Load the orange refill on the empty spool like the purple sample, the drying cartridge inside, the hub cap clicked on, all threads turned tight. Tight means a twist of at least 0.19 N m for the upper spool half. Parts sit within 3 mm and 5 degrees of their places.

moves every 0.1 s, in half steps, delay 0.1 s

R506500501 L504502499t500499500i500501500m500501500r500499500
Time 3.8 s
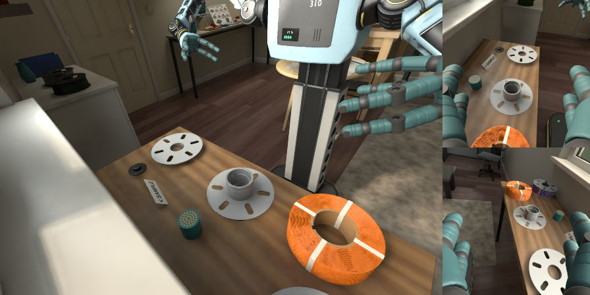C537 R479544459548529417419477445112t519434631i519566631m481566631r481434631e505479537 L549535323422532554556495583112t519566631i519434631m481434631r481566631e636549348

L504508497499498496500t500488500i500512500m500512500r500488500
L502516498498494490500
L500532500497484480500t500489500i500511500m500511500r500489500
R504500497 L498550502494474466500t500489500i500511500m500511500r500489500
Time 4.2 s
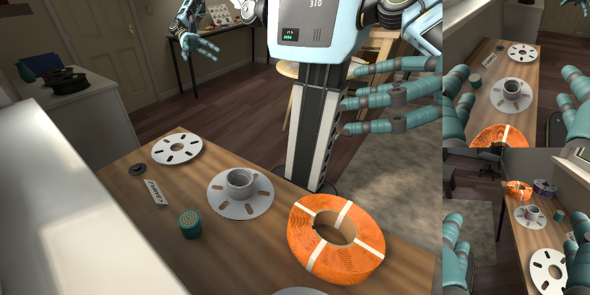C537 R479544459548529417419477445112t519434631i519566631m481566631r481434631e505479537 L548537324422537551552493585091t519553631i519446631m481446631r481554631e637549348

L497568505492464455500t500489500i500511500m500511500r500489500
L497580507489458447500t500490500i500511500m500511500r500489500
L497586507488454443500t500497500i500506500m500506500r500494500
L497588507488452441500t500486499i500523498m500523498r500477498
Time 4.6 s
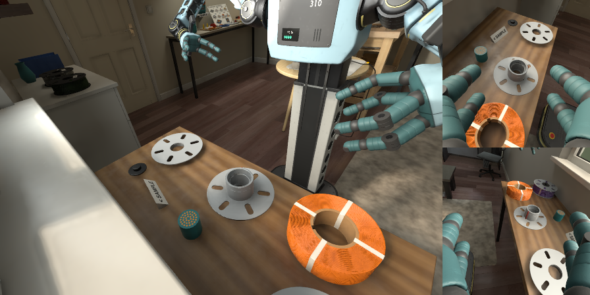C537 R479544459548529417419477445112t519434631i519566631m481566631r481434631e505479537 L547549324427561531529486595070t519543631i519457631m481457631r481543631e645546349

L495590507487452439500t500496500i500506500m500506500r500494500
L495590507487452439500t500485498i500521497m500521497r500479497
L495590505487452439500t500505500i500492500m500492500r500508500
L495590505487452439500t500506500i500491500
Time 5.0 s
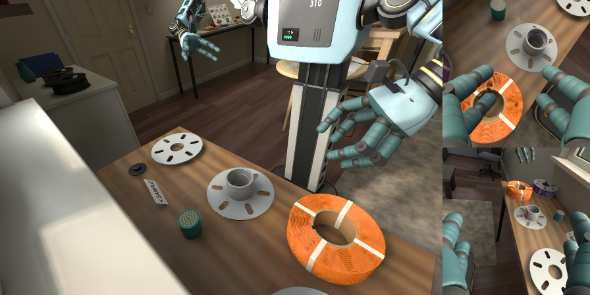C537 R479544459548529417419477445112t519434631i519566631m481566631r481434631e505479537 L546564325446583510499488599050t519535631i519468631m481468631r481531631e647543348

L495588505487452439500
L493588507488452441500
L491588508488452441500m500497500r500503500
L491590506487452439500
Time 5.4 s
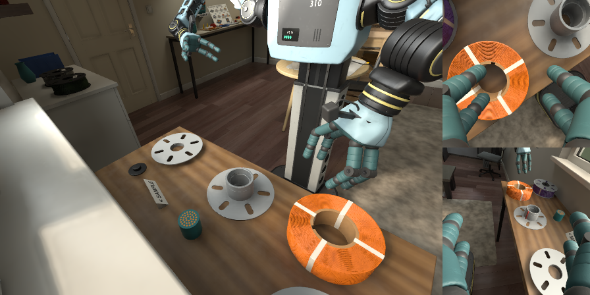C537 R479544459548529417419477445112t519434631i519566631m481566631r481434631e505479537 L545576326470595496475496597065t519541631i519459631m481459631r481540631e637545346

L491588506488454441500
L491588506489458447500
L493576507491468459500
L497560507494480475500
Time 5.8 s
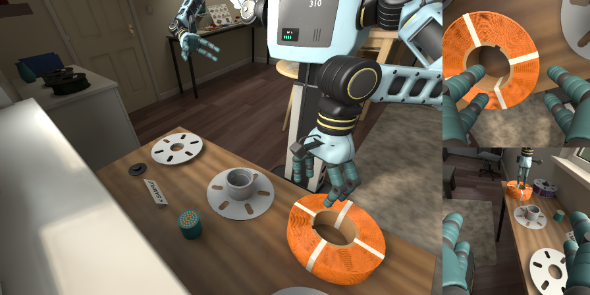C537 R479544459548529417419477445112t519434631i519566631m481566631r481434631e505479537 L544590326503599487453513588066t519541631i519459631m481459631r481541631e622549345

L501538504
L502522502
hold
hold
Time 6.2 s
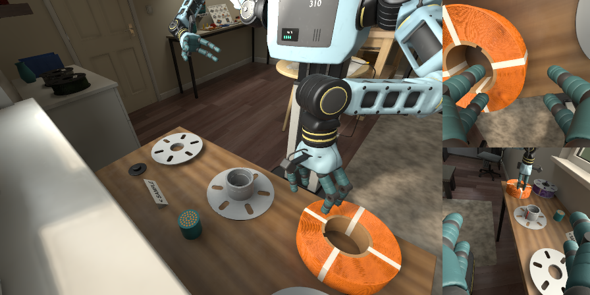C537 R479544459548529417419477445112t519434631i519566631m481566631r481434631e505479537 L544593327507599486452516586066t519541631i519459631m481459631r481541631e619550346

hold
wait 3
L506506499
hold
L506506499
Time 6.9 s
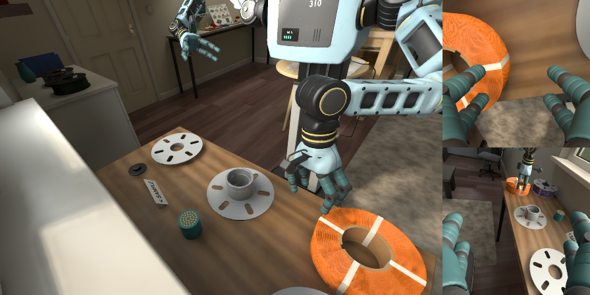C537 R479544459548529417419477445112t519434631i519566631m481566631r481434631e505479537 L544594327507599486452516586066t519541631i519459631m481459631r481541631e619550346

hold
hold
L512504490495500495500t500503500i500497500m500497500r500503500
L525502478488500490500
L542502458477500484500m500498500r500502500
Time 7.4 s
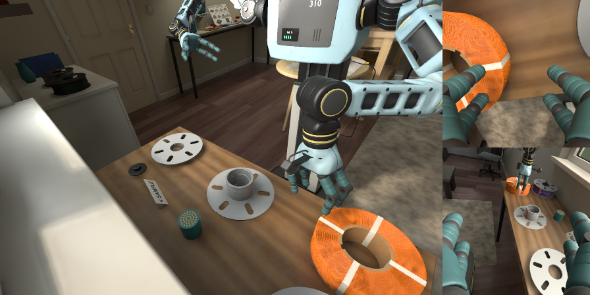C537 R479544459548529417419477445112t519434631i519566631m481566631r481434631e505479537 L545594326508598485452517586068t519542631i519458631m481458631r481542631e619550346

L554500446468500481500e492478489
L552500446471500483500
L540500459480500487500
L524502476
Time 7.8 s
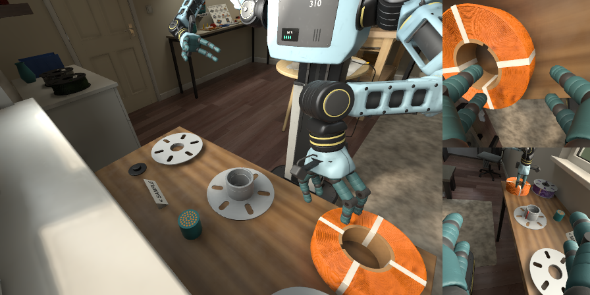C537 R479544459548529417419477445112t519434631i519566631m481566631r481434631e505479537 L552593318518594469455535582071t519544631i519456631m481457631r481543631e622546344

hold
hold
hold
hold
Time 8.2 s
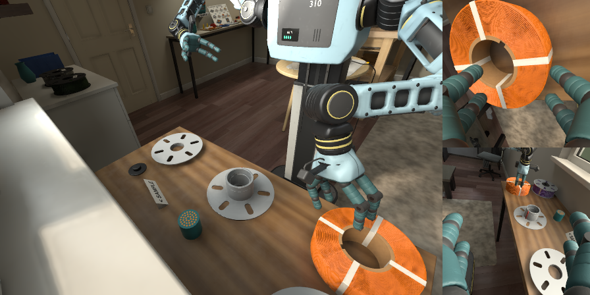C537 R479544459548529417419477445112t519434631i519566631m481566631r481434631e505479537 L554593316519593468455538581071t519544631i519456631m481457631r481543631e623546344

L504518499
L504534499500500502500
L504560499
L504576499
L504572499
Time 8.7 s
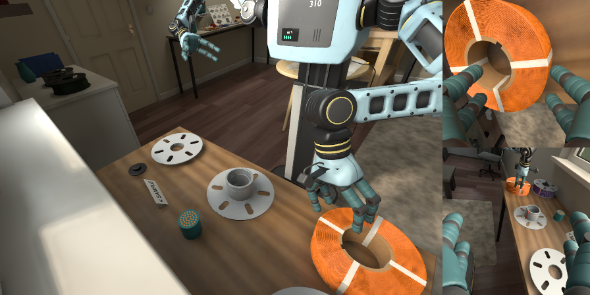C537 R479544459548529417419477445112t519434631i519566631m481566631r481434631e505479537 L554600316519593468455537581071t519544631i519456631m481457631r481543631e623548345

L502558502
L502538500
L502528502t500495500i500505500m500505500r500495500
hold
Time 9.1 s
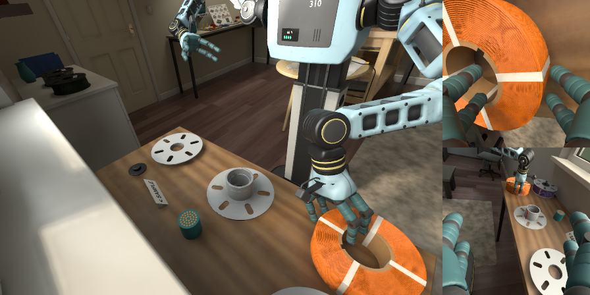C537 R479544459548529417419477445112t519434631i519566631m481566631r481434631e505479537 L554607316519593468455537581070t519543631i519457631m481457631r481543631e622550346

L502508500t500495500i500505500
Lt500495500i500505500m500505500r500495500
Lt500495500i500505500m500505500r500495500
Lt500495500i500505500m500505500r500495500
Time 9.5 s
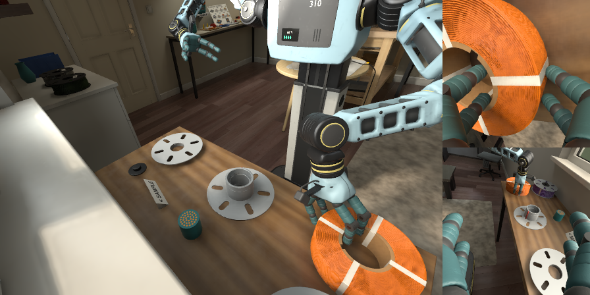C537 R479544459548529417419477445112t519434631i519566631m481566631r481434631e505479537 L554608316518593468455537581058t519537631i519463631m481463631r481537631e622550346

Lt500501500i500505500m500501500r500499500
Lt500495499i500508499m500508499r500492499
Lt500483496i500525494m500526494r500474494
Lt500471492i500540485m500541485r500458485
Lt500468490i500544481m500545481r500454481
L504502499498500500500t500470491
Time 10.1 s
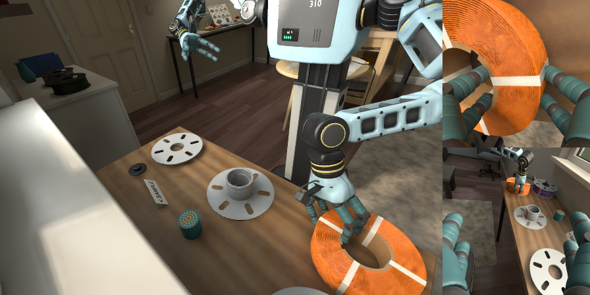C537 R479544459548529417419477445112t519434631i519566631m481566631r481434631e505479537 L554608316518593468455537581051t519534630i519467631m481466631r481534631e622550346

hold
hold
L504494499
L504482501498502500500
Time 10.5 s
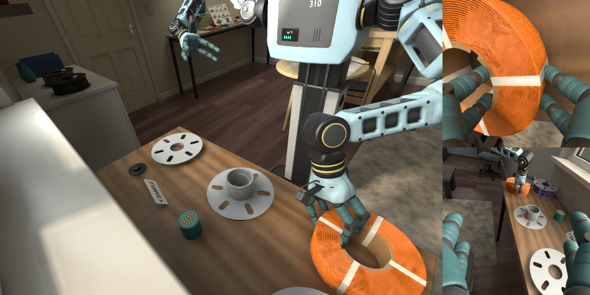C537 R479544459548529417419477445112t519434631i519566631m481566631r481434631e505479537 L554608316518593468455536581051t519534630i519467631m481466631r481534631e623550346

L503454508498512500500
L503426518498526500500
L496414537496542499500
L487414555496556499500
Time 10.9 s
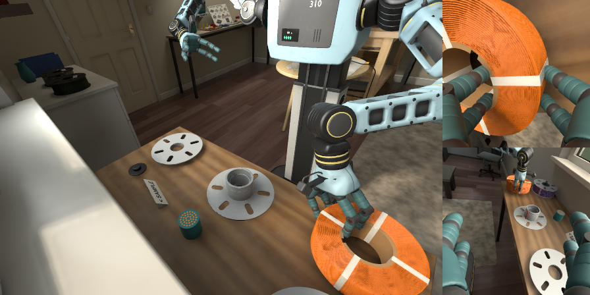C537 R479544458548529417419477445112t519434631i519566631m481566631r481434631e505479537 L554600318513594467463535586051t519534630i519467631m481466631r481534631e626547345

R504500499 L477434567496566499500
L470454572498570498500
L466474575498572498500
L464484573498572498500
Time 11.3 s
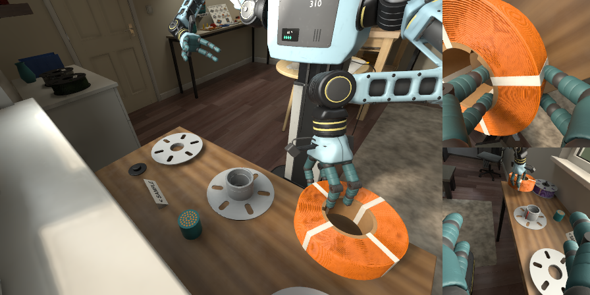C537 R479544458548529417419477445112t519434631i519566631m481566631r481434631e505479537 L549591328501593464496536593051t519534630i519467631m481466631r481534631e630544344

L464488571498572498500
L461488568496572501500
L460490564496572501500
L459490558498572502500
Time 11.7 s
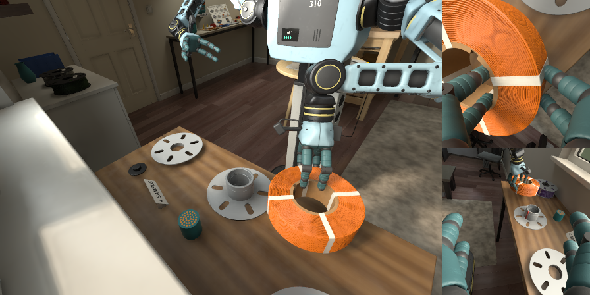C537 R479544458548529417419477445112t519434631i519566631m481566631r481434631e505479537 L541590340486593467535536586051t519534630i519467631m481466631r481534631e629543343

L459488554498570502500
L456488550498570502500e445514501
L453486547496570503500e440516502
L451488545496572503500e437512501
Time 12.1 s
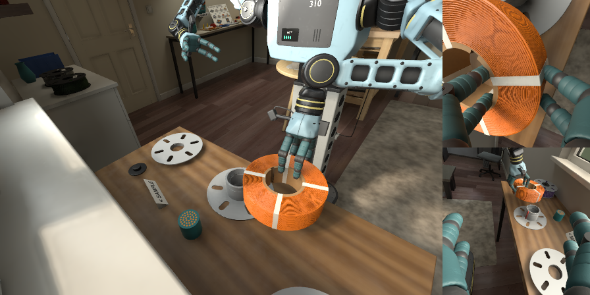C537 R479544458548529417419477445112t519434631i519566631m481566631r481434631e505479537 L535589347476593473562536570051t519534630i519467631m481466631r481534631e627543343

L448488541498572502500e433506499
L446488540499570504500e427504500
L442494540499564504500e417508504
L440500543499554504500e412512507
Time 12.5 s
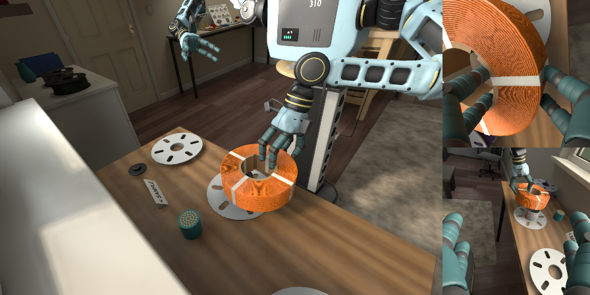C537 R479544458548529417419477445112t519434631i519566631m481566631r481434631e505479537 L526587354468594484583535543051t519534630i519467631m481466631r481534631e622543343

L455510534499536504500e420514510
L472514523499520504500e435512509
L490510510e449510509
Le457506507
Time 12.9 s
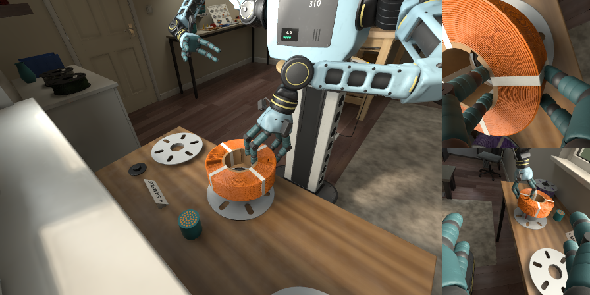C537 R479544459548529417419478445112t519434631i519566631m481566631r481434631e505479537 L519590359467594490589535529051t519534630i519467631m481466631r481534631e617545344

hold
hold
L504498499497500507500
hold
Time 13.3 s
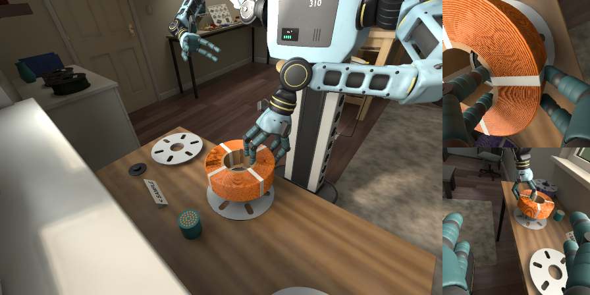C537 R479544458548529417419477445112t519434631i519566631m481566631r481434631e505479537 L519590359466593489589536528051t519534630i519467631m481466631r481534631e617545344

hold
L504496499499500506500
L504496499499500506500
hold
hold
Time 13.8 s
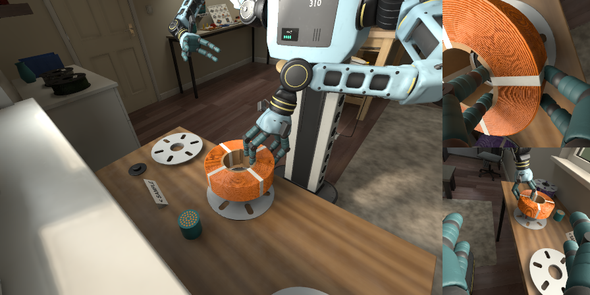C537 R479544458548529417419477445112t519434631i519566631m481566631r481434631e505479537 L519590359465593489589537528051t519534630i519467631m481467631r481534631e617545344

L504498501497500505500
L502502502
L502506502
L504510499
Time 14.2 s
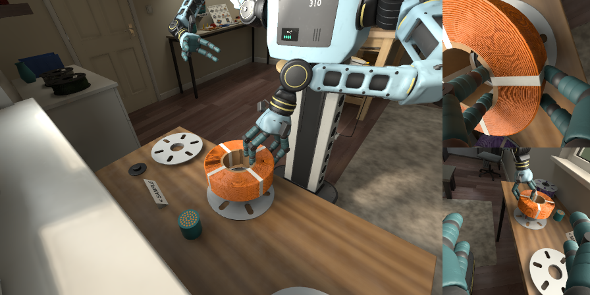C537 R479544458548529417419477445112t519434631i519566631m481566631r481434631e505479537 L518591359465593488589537528051t519534630i519467631m481466631r481534631e617545344

L504512499
L504514499
L504514499
L504514499
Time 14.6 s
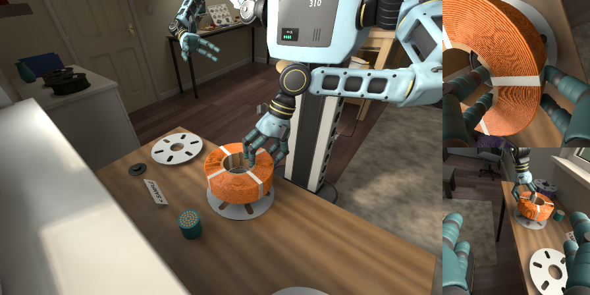C537 R479544458548529417419477445112t519434631i519566631m481566631r481434631e505479537 L518594359465593488589537528051t519534630i519467631m481467631r481534631e617546344

L504516499
L506516501
hold
L504504501
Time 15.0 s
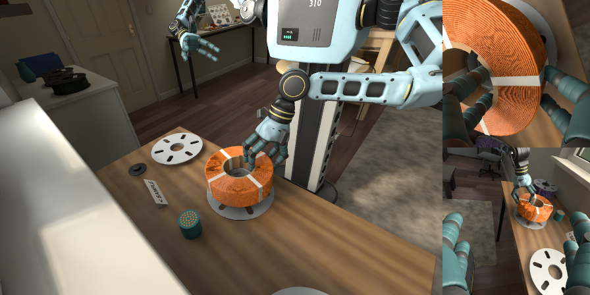C537 R479544458548529417419477445112t519434631i519566631m481566631r481434631e505479537 L518597359465593488589537528051t519534630i519467631m481467631r481534631e617547345

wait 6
L506494499
hold
hold
hold
hold
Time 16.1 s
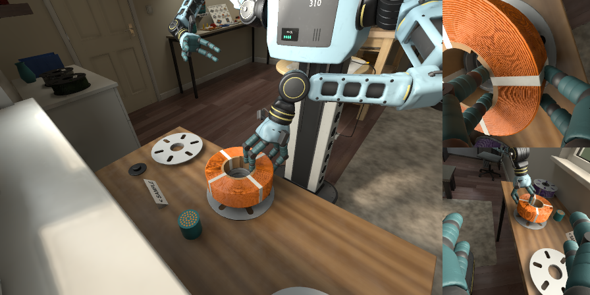C537 R479544458548529417419477445112t519434631i519566631m481566631r481434631e505479537 L518597359465593488589537528051t519534630i519467631m481467631r481534631e617547345

L504508501
L504518501
L504528501
L504530499
L504526499
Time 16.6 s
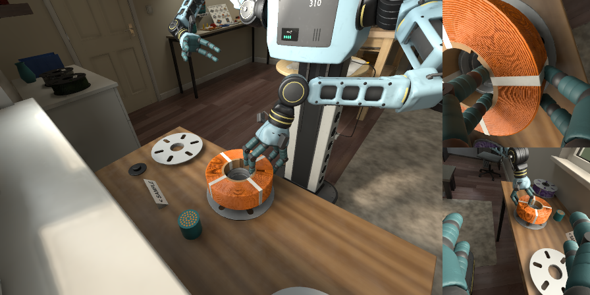C537 R479544458548529417419477445112t519434631i519566631m481566631r481434631e505479537 L518600359465593488589537528051t519534630i519467631m481467631r481534631e617548345

L504526499500502502500t500478495i501534488m501534488r501465488
L504518499t500492499i500512498m500512498r500487498
Lt500501500i500499500m500499500r500501500
L504502499498500502500t500503500i500497500m500497500r500503500
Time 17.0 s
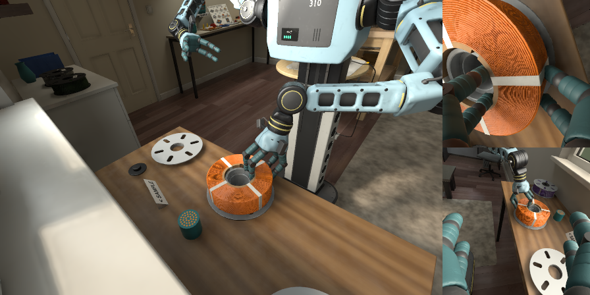C537 R479544458548529417419477445112t519434631i519566631m481566631r481434631e505479537 L518604359466593489589536528054t519536630i519466631m481465631r481536631e617549346

Lt500504500i500495500m500495500r500504500
Lt500509500i500490500m500491500r500508500
Lt500507501i500492500r500507500
Lt500504501m500495500
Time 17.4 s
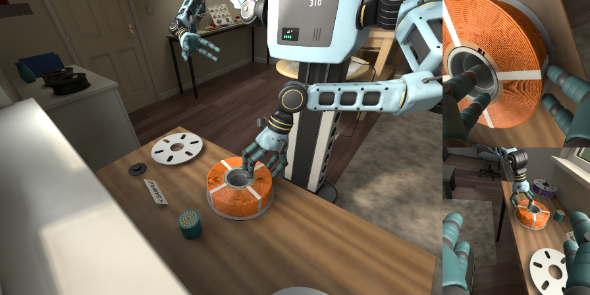C537 R479544459548529417419477445112t519434631i519566631m481566631r481434631e504479537 L518604359465593488589537528069t519543630i519459631m481458631r481542631e617549346

L504504499r500502500
hold
hold
L504504499
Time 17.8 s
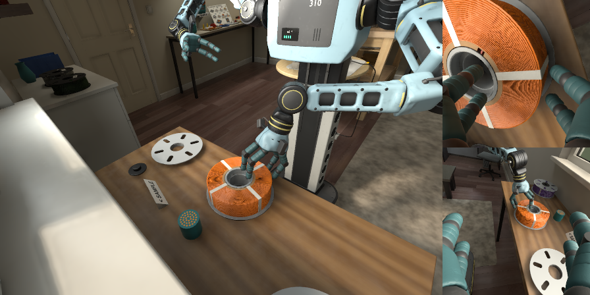C537 R479544459548529417419477445112t519434631i519566631m481566631r481434631e504479537 L518604359465593488589537528071t519544631i519457631m481457631r481544631e617549346

hold
L504504499
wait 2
L504488499
L504468497503496504500i500501500r500499500
L499440496512484510500t500495500i500508500m500507500r500492500
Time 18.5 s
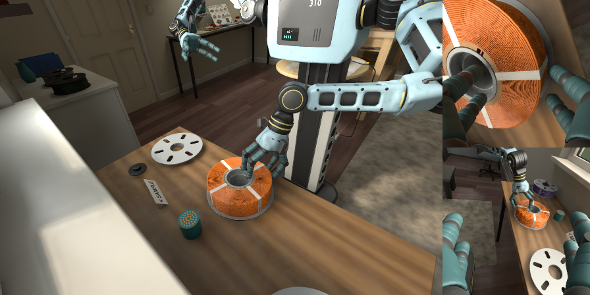C537 R479544459548529417419477445112t519434631i519566631m481566631r481434631e504479537 L519602359465593488588537528071t519544631i519457631m481457631r481544631e617549346

L492420491521472517500t500497500i500502500m500502500r500497500
L476418478530458523500t500493500i500510500m500510500r500490500
L457430463537450528500t499500500i500498500m500499500r500501500
L439458450540446532500r500502500
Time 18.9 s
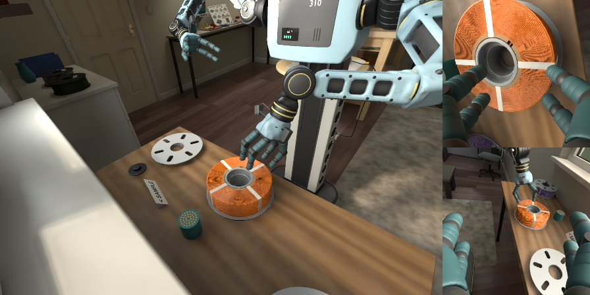C537 R479544459548529417419477445112t519434631i519566631m481566631r481434631e504479537 L515590356457590492577541549059t519539631i519463631m481463631r481537631e619547345

L425484442540444534500
L418502437540444534500t500501500
L416512437540442534500
L414516438541442536500
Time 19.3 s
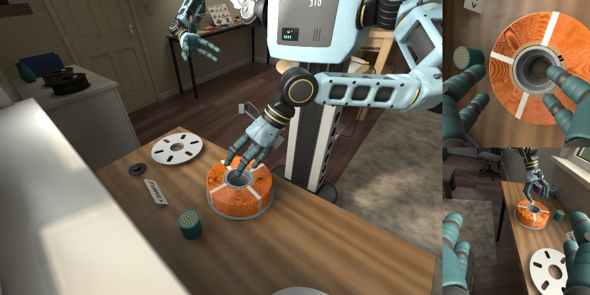C537 R479544459548529417419477445112t519434631i519566631m481566631r481434631e505479537 L501588346442582497547537580065t518541631i519459631m481459631r481541631e614550346

L414520438541442536500
L414520436541442536500
L414520436540442534500
L414520438540442534500
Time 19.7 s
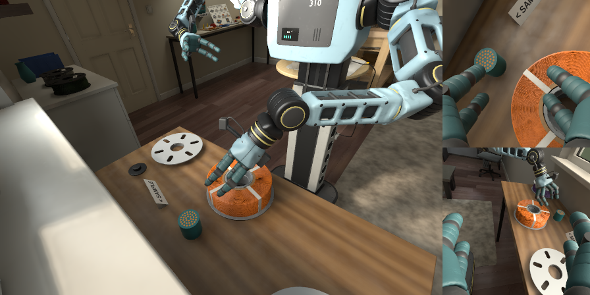C537 R479544459548529417419477445112t519434631i519566631m481566631r481434631e505479537 L488590338431572495518524595065t518541631i519459631m481459631r481541631e606554351

L414518438538444534500
L416518439536448530500
L421518445529456525500
L440516458519470517500
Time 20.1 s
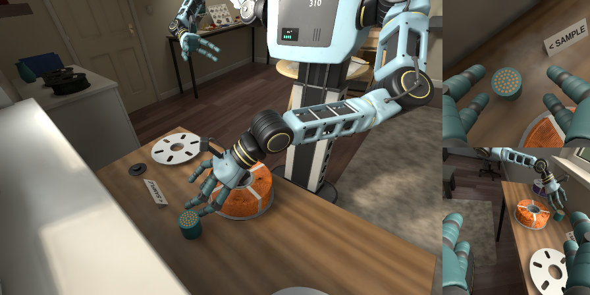C537 R479544459548529417419477445112t519434631i519566631m481566631r481434631e505479537 L475592328423562488488505599065t518541631i519459631m481459631r481541631e594556356

L458512471
hold
hold
L499504496
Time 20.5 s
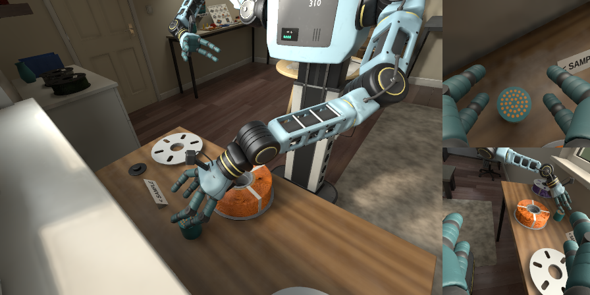C537 R479544459548529417419477445112t519434631i519566631m481566631r481434631e505479537 L469593324421560485481500598065t518541631i519459631m481459631r481541631e587554359

hold
hold
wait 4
L501502496
hold
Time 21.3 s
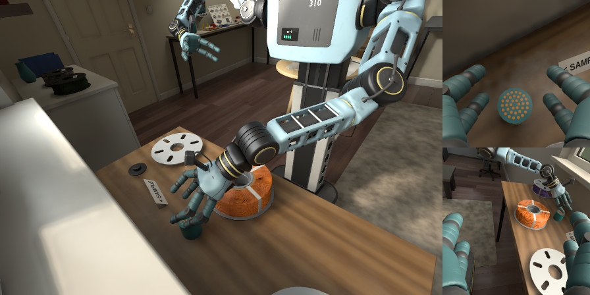C537 R479544459548529417419477445112t519434631i519566631m481566631r481434631e505479537 L469593324421560485481500598065t518541631i519459631m481459631r481541631e586554359

hold
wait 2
L504512499
L504524499
L504542499502498502500
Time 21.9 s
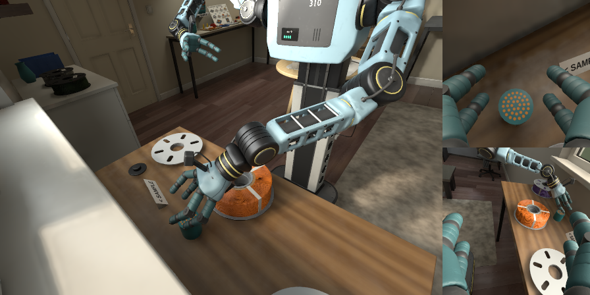C537 R479544459548529417419477445112t519434631i519566631m481566631r481434631e505479537 L469594324421560485481500598065t518541631i519459631m481459631r481541631e586554359

L504552499
L504548499
L504538499
L502528500
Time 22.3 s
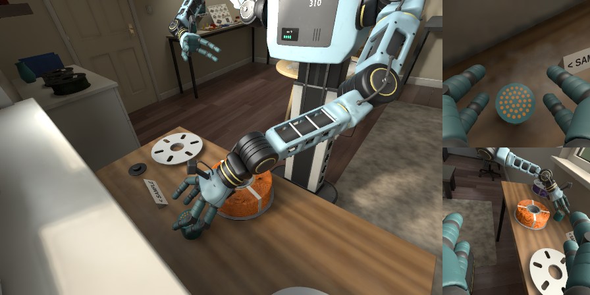C537 R479544459548529417419477445112t519434631i519566631m481566631r481434631e505479537 L469601324421559484480499598065t518541631i519459631m481459631r481541631e584555362

L504522497t500494500i500506500m500505500r500494500
Lt500488500i500512500m500511500r500488500
Li500512500m500511500
L502502500t500496499i500507499m500507499r500493499
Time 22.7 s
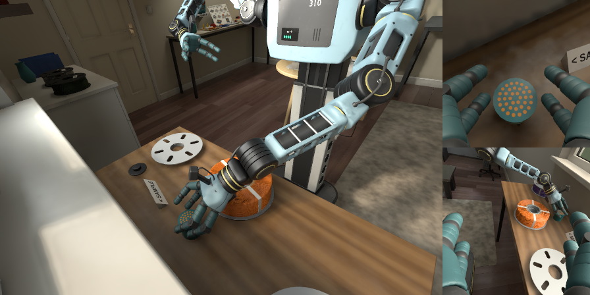C537 R479544459548529417419477445112t519434631i519566631m481566631r481434631e505479537 L469603324421559484480499598051t518533631i519466631m481465632r481534631e583555363

Lt500488497i500519495m500520495r500480495
Lt500481494i500529490m500532489r500468489
L502502498t500483495i500525491m500530490r500470490
Lt500508502i500489503m500503500r500498500
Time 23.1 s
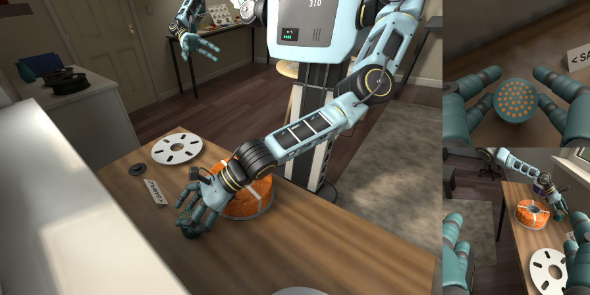C537 R479544459548529417419477445112t519434631i519566631m481566631r481434631e505479537 L469603324421559484480500598006t518514626i519492624m481469631r481531631e583555363

Lm500504501r500497501
Lt500513504m500505500
Lr500495500
Lm500507500r500494500
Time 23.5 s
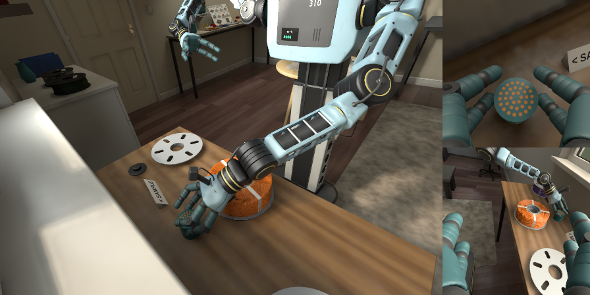C537 R479544459548529417419477445112t519434631i519566631m481566631r481434631e505479537 L469603324421559484480500598038t518528631i519474630m481468632r481533632e583555363

L504502499m500507499r500493499
L504492499m500508499r500492499
L504476499r500491498
L507440503500502500500m500509498e499492492
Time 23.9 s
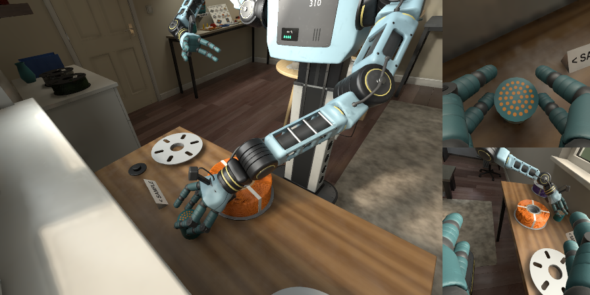C537 R479544459548529417419477445112t519434631i519566631m481566631r481434631e505479537 L469602324421559484480500598040t518528631i519472631m481468632r481532632e584555362

L514408510m500510498r500490498e515494481
L537400538r500490498e546510474
L567412570500502500500m500511498r500489498e571526476
L592446600500504500500r500488498e589542487
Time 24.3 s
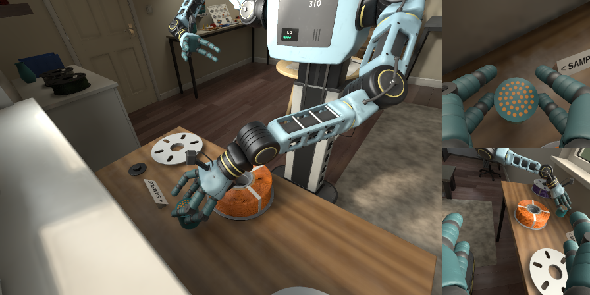C537 R479544459548529417419477445112t519434631i519566631m481566631r481434631e505479537 L472588329421560485481500598040t518528631i519472631m481468632r481532632e593557357

L605476616m500512497
L603498614502504502500m500513497r500487497
L593506604
L570508575m500513497r500486497
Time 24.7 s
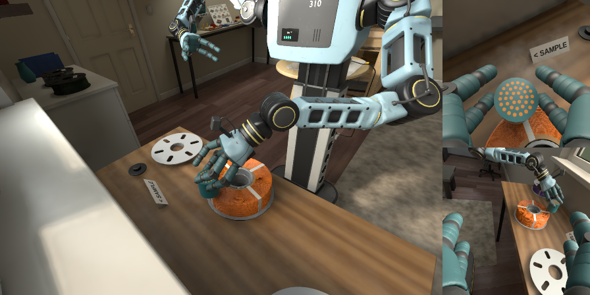C537 R479544459548529417419477445112t519434631i519566631m481566631r481434631e505479537 L486584344421559486482500598040t518528631i519472631m481469631r481532631e611563356

L547506549502502500500m500514497r500485497
L526506524m500515497
Lr500484497
Lm500516497
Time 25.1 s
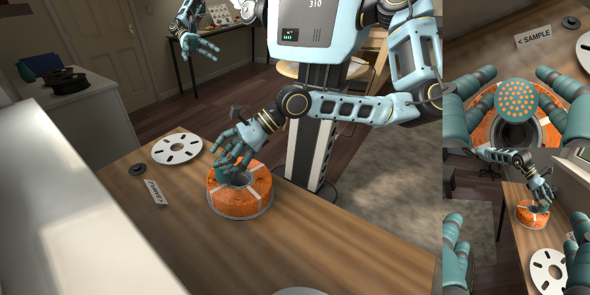C537 R479544459548529417419477445112t519434631i519566631m481566631r481434631e505479537 L493585352421559486483500599040t518528631i519472631m481469631r481532631e616565357

L504504501m500516496r500483496
Lm500517496
Lr500482496
Lm500518496r500481496
L506502499
L514502500m500519496r500480496
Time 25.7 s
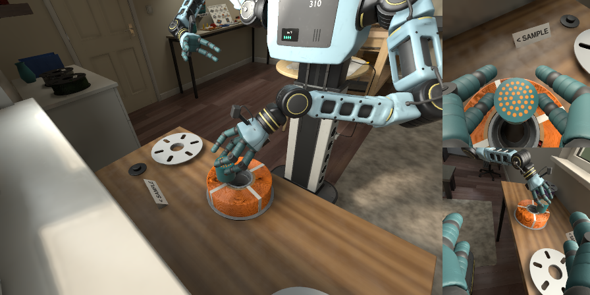C537 R479544459548529417419477445112t519434631i519566631m481566631r481434631e505479537 L493585353421559487483500599040t518528631i519472631m481469631r481531631e617565357

L529502501
L545506504m500520495r500479495
L558510504
L549516504m500521495r500479495
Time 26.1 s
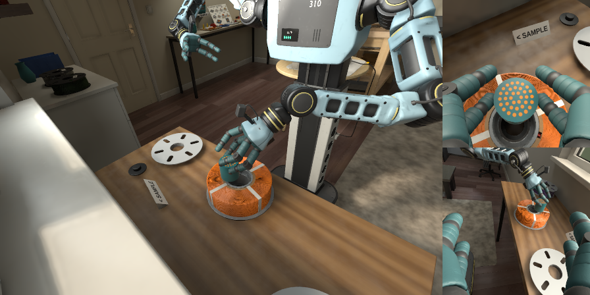C537 R479544459548529417419477445112t519434631i519566631m481566631r481434631e505479537 L499585353421559487483500599040t518528631i519472631m481469631r481531631e622565356

L535518500r500478495
L518524499m500522494
L508528499m500523494r500477494
L504530497
